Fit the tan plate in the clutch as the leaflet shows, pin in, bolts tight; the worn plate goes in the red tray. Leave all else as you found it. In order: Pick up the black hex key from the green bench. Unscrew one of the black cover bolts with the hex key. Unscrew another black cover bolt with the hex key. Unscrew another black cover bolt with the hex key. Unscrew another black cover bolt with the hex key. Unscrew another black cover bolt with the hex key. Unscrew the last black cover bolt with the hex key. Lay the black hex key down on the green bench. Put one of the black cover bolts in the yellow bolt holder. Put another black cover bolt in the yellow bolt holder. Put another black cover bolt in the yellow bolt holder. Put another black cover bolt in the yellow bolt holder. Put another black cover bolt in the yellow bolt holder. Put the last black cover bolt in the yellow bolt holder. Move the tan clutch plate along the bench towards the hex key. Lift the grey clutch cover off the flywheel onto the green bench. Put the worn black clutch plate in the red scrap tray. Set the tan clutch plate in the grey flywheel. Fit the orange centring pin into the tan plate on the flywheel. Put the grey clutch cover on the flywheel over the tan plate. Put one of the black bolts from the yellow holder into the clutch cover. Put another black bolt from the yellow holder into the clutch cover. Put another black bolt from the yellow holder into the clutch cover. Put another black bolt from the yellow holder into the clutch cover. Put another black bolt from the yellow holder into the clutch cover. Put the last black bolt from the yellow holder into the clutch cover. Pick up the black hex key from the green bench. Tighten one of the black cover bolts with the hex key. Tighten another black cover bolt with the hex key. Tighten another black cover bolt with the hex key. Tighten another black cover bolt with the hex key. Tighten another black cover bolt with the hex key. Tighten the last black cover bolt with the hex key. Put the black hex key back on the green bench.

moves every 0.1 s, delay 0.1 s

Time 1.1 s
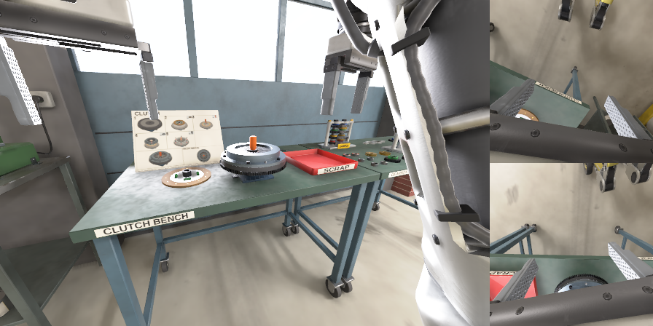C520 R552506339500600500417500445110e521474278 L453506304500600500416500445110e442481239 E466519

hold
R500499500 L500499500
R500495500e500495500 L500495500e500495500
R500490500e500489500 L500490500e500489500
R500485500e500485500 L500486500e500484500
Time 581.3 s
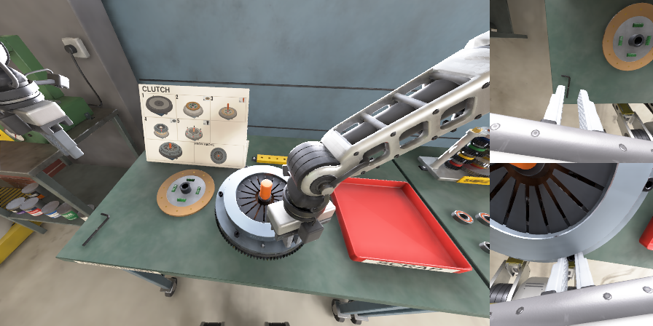C545 R526598282503599490594500533012e582501292 L395568324500600500594500465022e375535258 E500545

R500499500500491500500e496497500
R500500500500491500500
R500499500500492500500
R500499500500494500500
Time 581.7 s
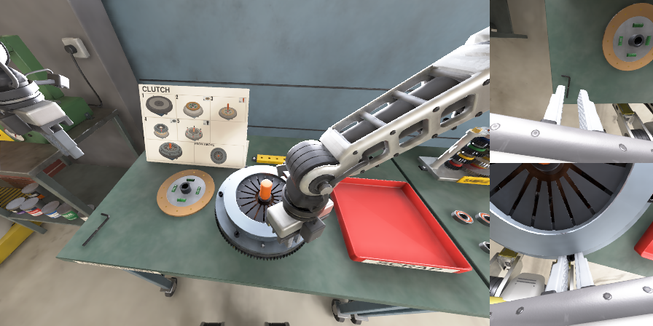C545 R526597282505599491589500545012e581500292 L395568324500600500594500465022e375535258 E500545

R501493499500496500500
R501482498
R503473499500498500500
R505471504500496500500
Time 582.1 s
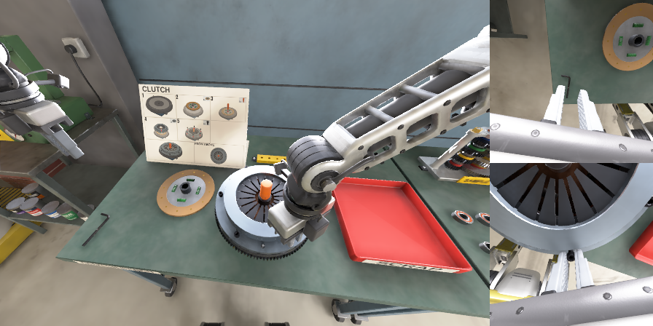C545 R526593282505599491587500550012e583498291 L395568324500600500594500465022e375535258 E500545

R509477518500490500500
R515489540500480500500
R520498556500470500500
R522502561500462499500e509516503
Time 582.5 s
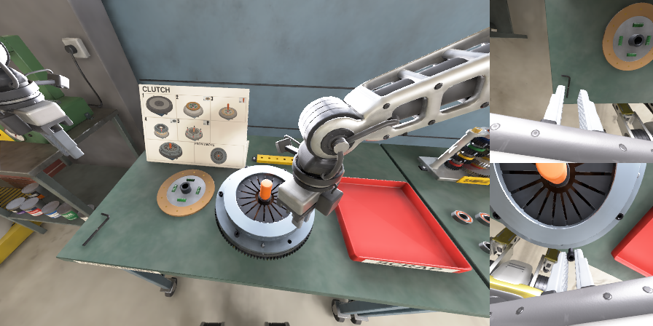C545 R530584291506600492577500564012e591497286 L395568324500600500594500465022e375535258 E500545

R522501562500456499500e508520505
R521501562501453500500e508524506
R521505562501452501500e507529508
R521511562501451500500e502529510
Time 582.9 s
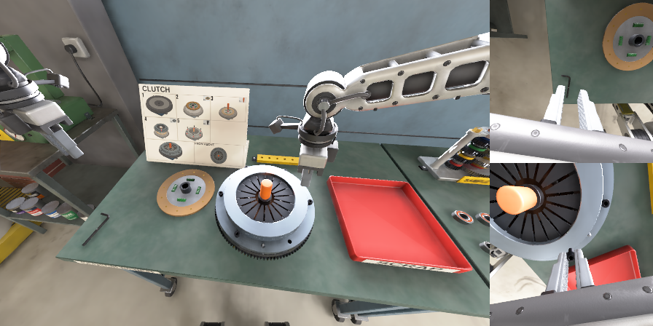C545 R541584321510599498516500599012e596509288 L395568324500600500594500465022e375535258 E500545

R520519561501452500500e495525511
R518526559501454500500
R518531557502458500500
R518534556502463500500
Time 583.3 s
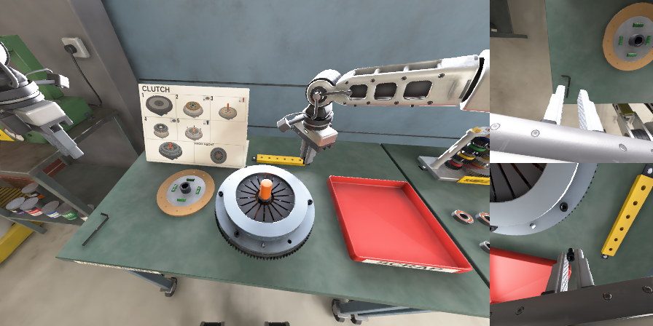C545 R549591343509600503456501590012e593517292 L395568323500600500594500465022e375535258 E500545

R516534553501469500500
R513533547501476500500
R510531536502482500500
R505526521502490500500
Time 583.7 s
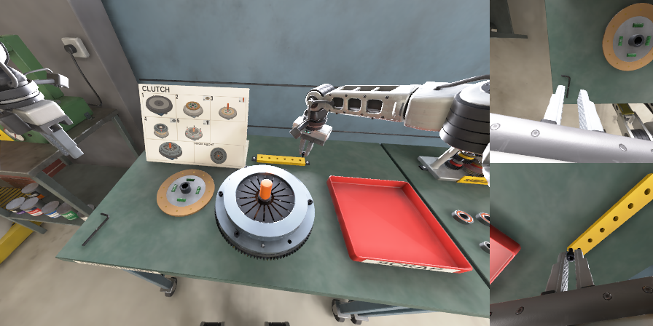C545 R557606365506600507420500560012e583531299 L395568324500600500594500465022e375535258 E500545

R501519509501496500500
R499510503
hold
hold
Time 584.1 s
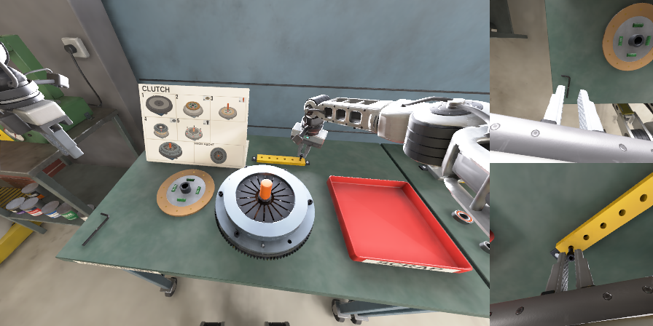C545 R559614371505599509415500553012e578538301 L395568324500600500594500465022e375535258 E500545

hold
R500501500
R500503500
R500505500
R500506501
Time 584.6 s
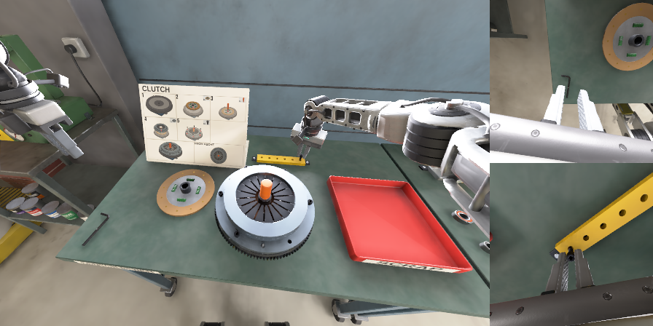C545 R559615371505599509415500553012e577538301 L395568324500600500594500465022e375535258 E500545

R500506501
R500505500
R500505500
R500506500
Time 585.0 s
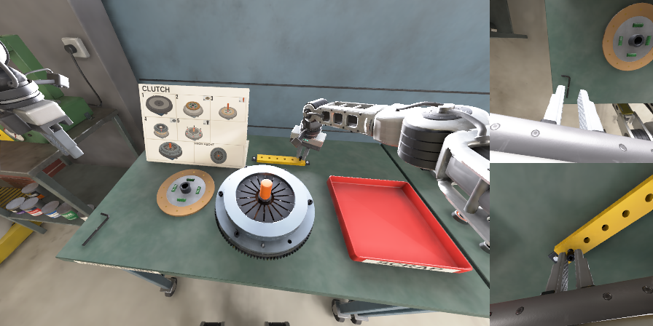C545 R559617371505599509415500553012e576540301 L395568324500600500594500465022e375535258 E500545

hold
R500501500
hold
hold
R500500500500500500510
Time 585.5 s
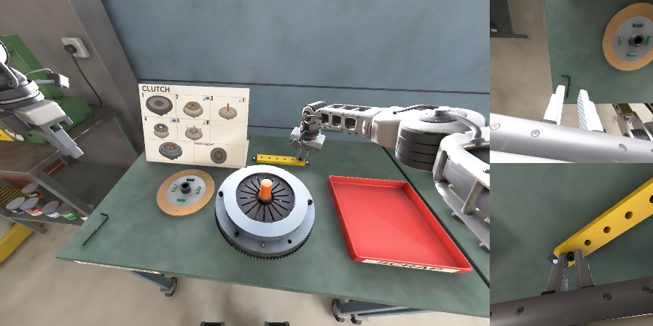C545 R559619371505599509415500553012e576541301 L395568324500600500594500465022e375535258 E500545

hold
hold
hold
R500498500
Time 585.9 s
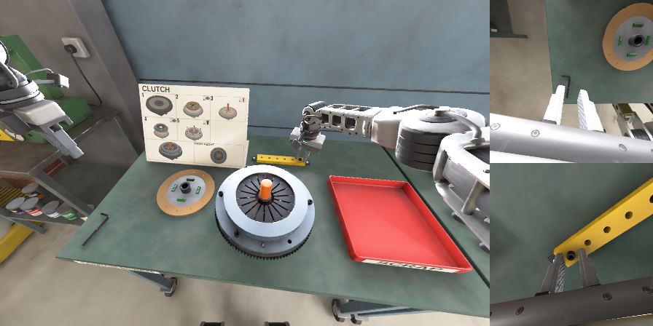C545 R559619371505599509415500553022e576541301 L395568324500600500594500465022e375535258 E500545

R500494500
R500488500
R500483500
R497480495
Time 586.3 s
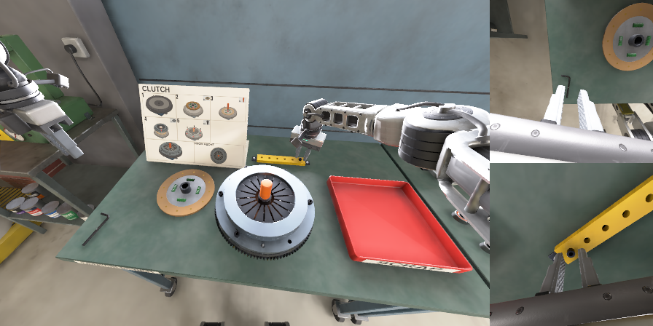C545 R559615371505599509415500553022e578538301 L395568324500600500594500465022e375535258 E500545

R489479485
R480477473500501499500
R473472463501502499500e520468491
R469468457501502499500
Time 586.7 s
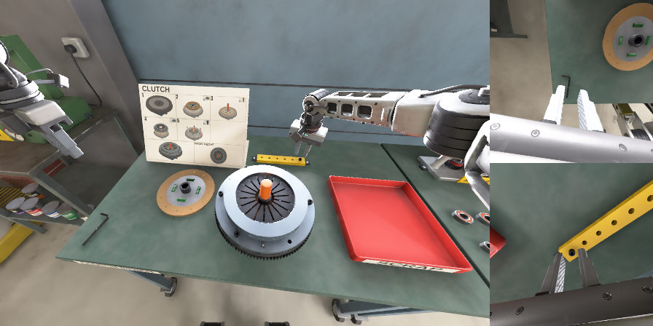C545 R552605363506599510415500553022e586527298 L395568324500600500594500465022e374535258 E500545

R467466454500503500500
R466467452500504500500
R465469452500504499500
R464471451500503499500
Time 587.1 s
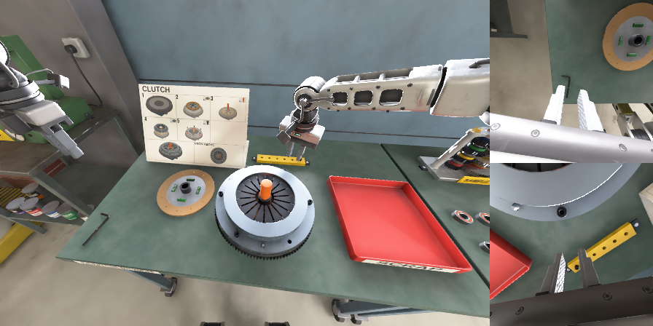C545 R538590343507599511418499557022e589516294 L395568324500600500594500465022e375535258 E500545

R463471451500503499500
R463474450500504499500e483475500
R462479449500505499500
R461487448500504499500
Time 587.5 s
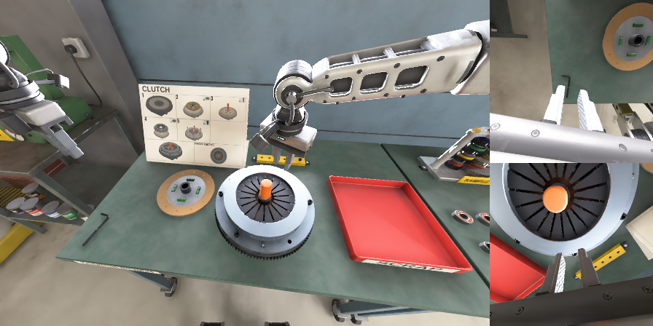C545 R522579321509599512421500562022e582505294 L395568324500600500594500465022e374535258 E500545

R461496447500504499500
R461505447501504499500
R461514448501503500500
R465521453500503500500e450501506
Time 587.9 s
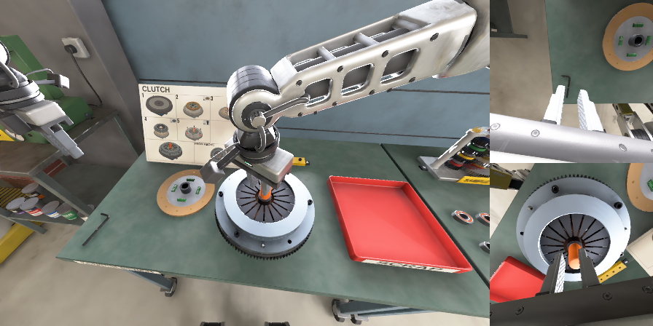C545 R504578298512598513425500566022e563502298 L395568324500600500594500465022e375535258 E500545

R472524462
R483526476500501500500
R495529493
R502528504
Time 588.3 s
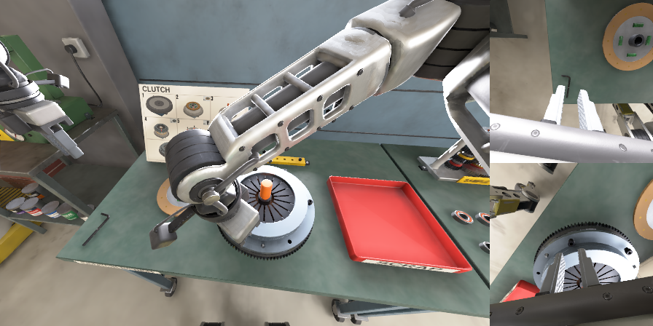C545 R494589285512598514426500568022e549506300 L395568324500600500594500465022e375535258 E500545

R503523505
R502516503
hold
hold
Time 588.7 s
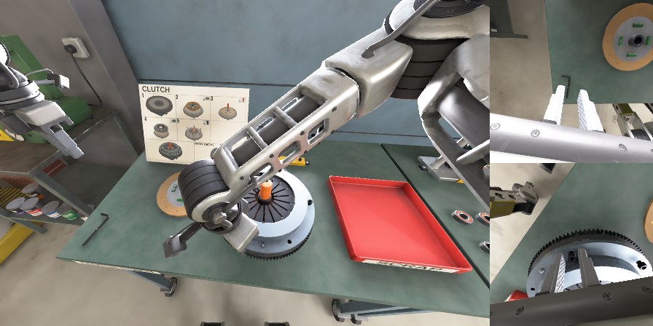C545 R495598286512598513427500568022e548510301 L395568324500600500594500465022e375535258 E500545

hold
R501500500
R501500500500500500478
R500500500
hold
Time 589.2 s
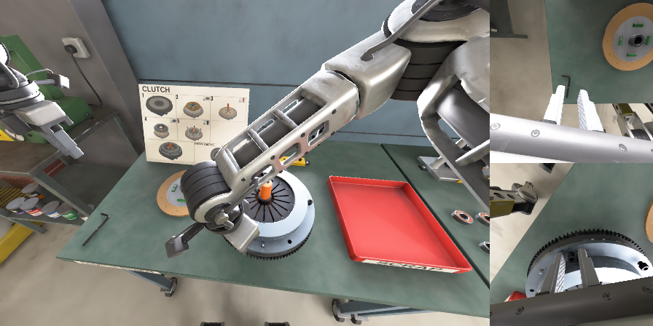C545 R495598286512598513427500568012e548510301 L395568324500600500594500465022e375535258 E500545

hold
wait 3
R500499500500498500500
R500497500500495500500
R500497500500492500500
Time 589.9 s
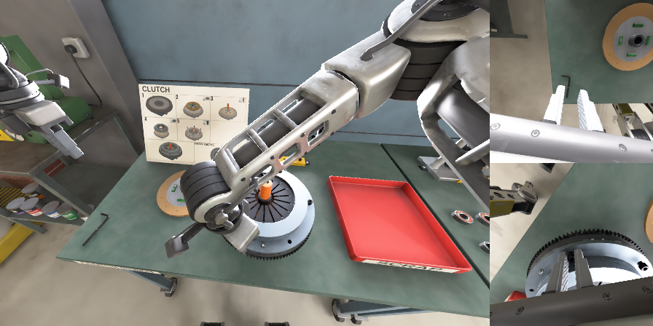C545 R495598286512598514425500566012e548510301 L395568324500600500594500465022e375535258 E500545

R500498500500491500500
R500499500500491500500
R500500500500491500500
R500499500500493500500
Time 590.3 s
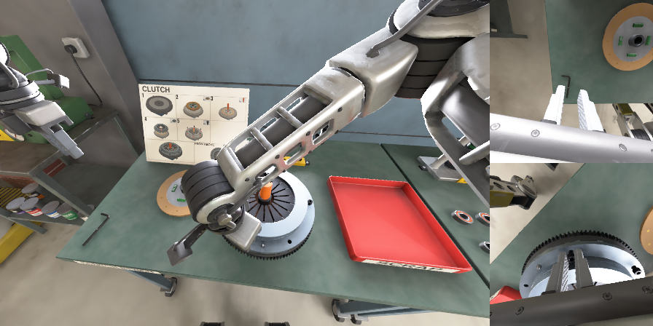C545 R495597286510598515417500555012e549509301 L395568324500600500594500465022e375535258 E500545

R500497500500495500500
R499488499
R498477498
R499469500
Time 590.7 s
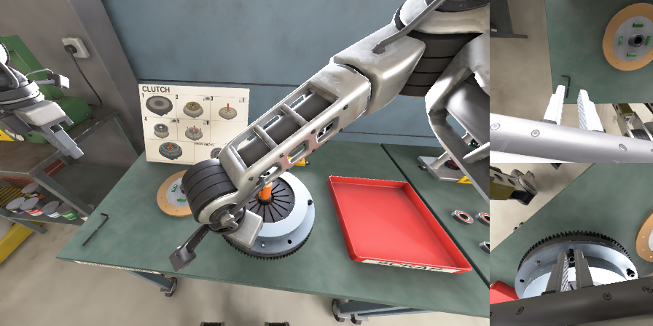C545 R495593286509598516413500550012e551506300 L395568324500600500594500465022e375535258 E500545

R503467506
R512469522499499500500e528485494
R521473540
R527476550500499500500
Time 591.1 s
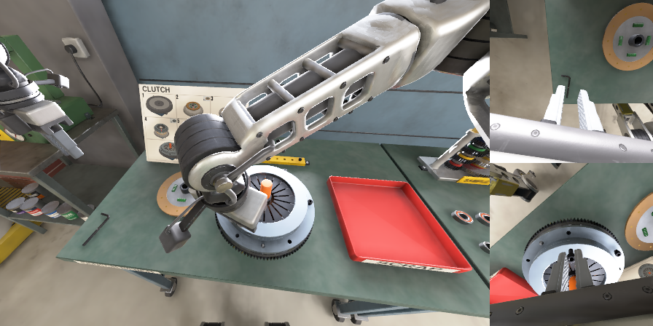C545 R498579293508598515413500549012e563501298 L395568324500600500594500465022e375535258 E500545

R529480553
R530489555501498500500
R530500556
R530511555500498499500e518514500
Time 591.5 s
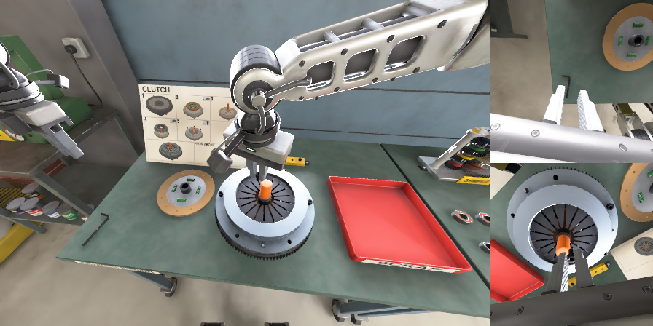C545 R511573316508599515412499548012e578504296 L395568324500600500594500465022e375535258 E500545

R529520554500498499500e512516502
R528526553501498500500e508520504
R528528552501498500500
R527530551501498500500
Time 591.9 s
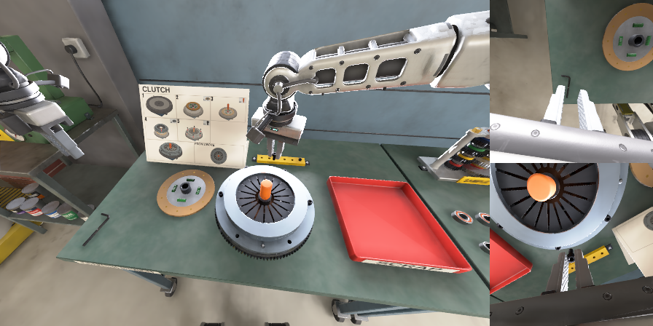C545 R523580337508599515411500546012e581510296 L395568324500600500594500465022e375535258 E500545

R525533550501498500500
R524537547501498500500
R522541544
R519541539501499500500
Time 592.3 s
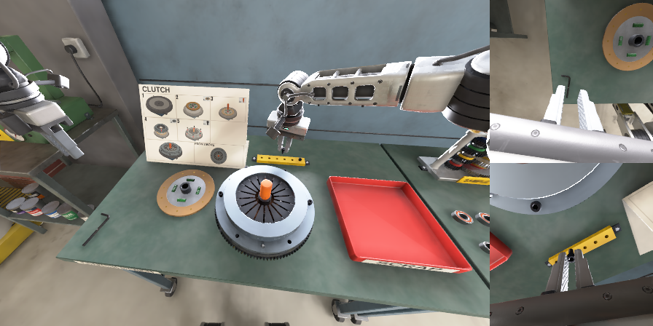C545 R535595358508599515410501544012e579522300 L395568324500600500594500465022e375535258 E500545

R514538532
R508531520
R502523509501499500500
R499513503
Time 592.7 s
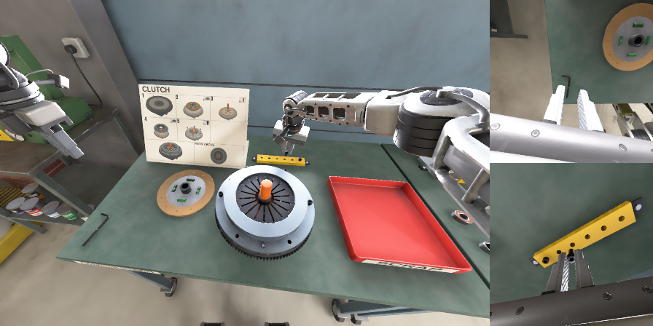C545 R543612372508599515410501543012e571537303 L395568324500600500594500465022e375535258 E500545

R498504501
hold
hold
hold
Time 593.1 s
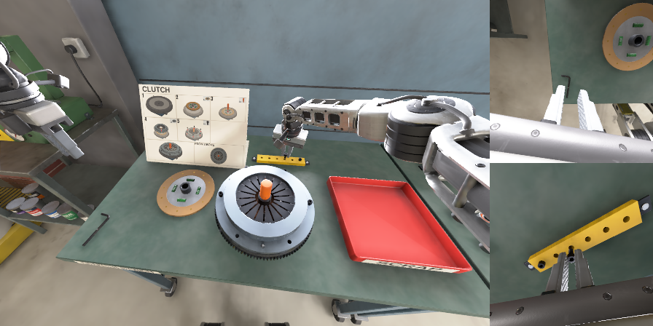C545 R543614372508598516409500542012e570537303 L395568324500600500594500465022e375535258 E500545

hold
R500501500
R500503500
R500505500
R500506500
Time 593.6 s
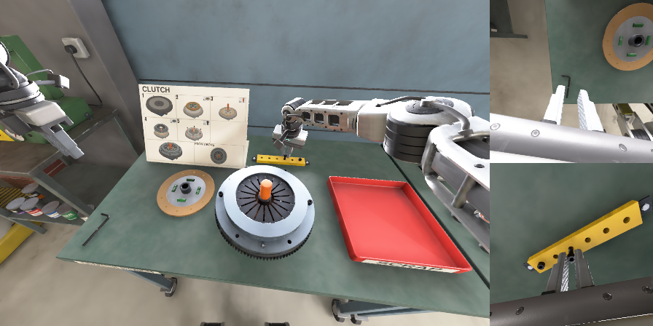C545 R543615372508598516409500542012e570538303 L395568324500600500594500465022e375535258 E500545

R500506500
R500505500
R500505500
R500506500
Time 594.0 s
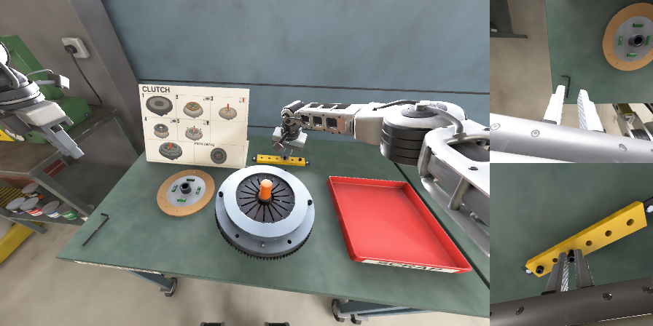C545 R543617372508598516409500542012e569539303 L395568324500600500594500465022e375535258 E500545

R500505500
R500502500
hold
hold
R500500500500500501510
